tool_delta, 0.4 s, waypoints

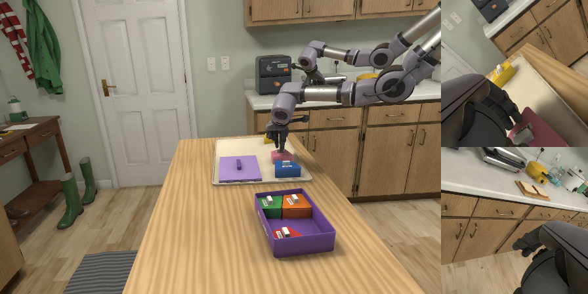R 472 296 1499, -4 100 4, 73 0 69, 96, tips 15 -12 123, 26 105 124, 5 106 125, -16 106 122, -40 102 103. L 215 410 1037, 0 100 7, -1 7 -100, 26, tips 15 -26 124, 22 -68 125, 5 -68 125, -11 -40 66, -27 -38 59. Base. Camera 475, -2 36 93, 100 6 0

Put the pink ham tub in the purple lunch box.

R500500500 L501500510500500500488t500494500i500507500m500508500r500500500l500500500 B500500500
